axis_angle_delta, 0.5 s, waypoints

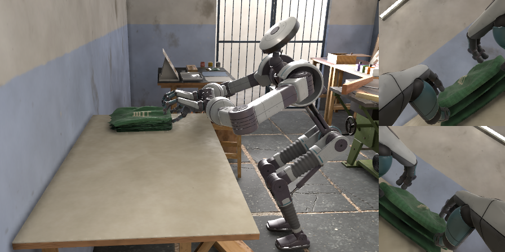R 787 -138 75, 74 4 -67, 66 12 74, 46, tips 22 25 153, 30 91 154, 6 91 155. L 781 49 76, 74 3 -67, -67 6 -74, 47, tips 21 -24 153, 30 -91 154, 6 -91 154. Base. Camera 835 2022 658, -8 -95 -31, -100 8 1

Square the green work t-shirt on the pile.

right position: -0.9 0.0 0.3; gripper: 4.5; thumb: 0.0 0.0 0.0; index: 0.0 0.0 0.0; middle: 0.0 0.1 0.0
left position: -0.9 0.0 0.1; gripper: 4.6; thumb: 0.0 -0.1 0.0; index: 0.0 0.0 0.0; middle: 0.0 -0.1 0.0
base: 0.0 0.0 0.0
